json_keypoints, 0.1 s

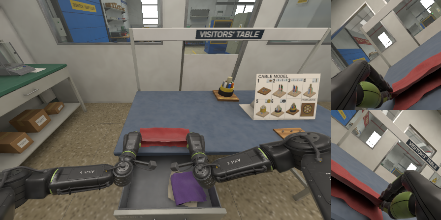R 527 -121 838, 70 -1 -71, 71 0 70, 0, tips 14 41 125, 22 49 125, 5 48 125, -13 47 122, -27 49 110. L 533 134 838, 70 0 -72, -72 0 -70, 0, tips 12 -42 124, 19 -49 125, 2 -49 126, -13 -47 122, -28 -49 110. Base. Head 0 36. Camera 110 0 1335, 81 0 -59, 0 -100 0
{"right": {"points": [442.7, -120.3, 923.6, 519.5, -121.4, 830.8, 533.8, -121.3, 844.8], "thumb": [14.2, 40.9, 124.5], "index": [22.0, 49.3, 125.3], "middle": [5.3, 47.8, 125.4], "ring": [-12.8, 46.7, 122.0], "little": [-27.1, 49.3, 109.5]}, "left": {"points": [449.5, 133.3, 924.0, 525.8, 133.7, 830.8, 540.2, 133.7, 844.7], "thumb": [11.7, -42.1, 124.4], "index": [19.1, -48.9, 125.0], "middle": [2.4, -49.4, 125.5], "ring": [-13.0, -47.3, 121.6], "little": [-28.0, -49.1, 109.5]}, "base": [0.0, 0.0, 0.000], "head": [-0.002, 0.629]}

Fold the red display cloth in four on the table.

{"right": {"points": [435.1, -120.2, 915.3, 512.7, -121.3, 823.3, 526.8, -121.2, 837.4], "thumb": [17.2, 64.9, 113.9], "index": [19.3, 34.5, 118.4], "middle": [5.1, 41.0, 121.8], "ring": [-12.8, 47.1, 121.6], "little": [-27.1, 49.7, 109.5]}, "left": {"points": [442.1, 133.3, 915.8, 519.0, 133.7, 823.2, 533.3, 133.7, 837.2], "thumb": [17.8, -67.4, 112.8], "index": [19.0, -33.5, 118.7], "middle": [5.1, -40.9, 121.0], "ring": [-12.9, -47.7, 122.0], "little": [-28.0, -49.0, 109.5]}, "base": [-0.2, 0.0, 0.000]}
